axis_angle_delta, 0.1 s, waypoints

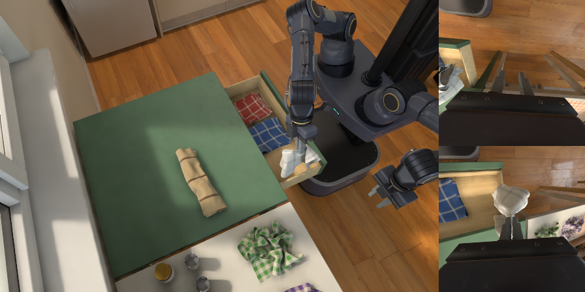R 492 219 925, 3 35 -94, -1 94 35, 3. L 373 471 932, 11 -1 -99, 0 100 -1, 30. Base. Camera 920 570 1867, -17 -45 -88, -91 41 -3

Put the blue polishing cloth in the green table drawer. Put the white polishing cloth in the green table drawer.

right position: -0.7 3.7 -1.5; rotation: -0.99 -0.15 0.05 2.2; gripper: 0.0
left position: 0.0 0.0 0.0; rotation: 0.50 -0.03 -0.86 0.8
base: 0.0 0.0 0.0
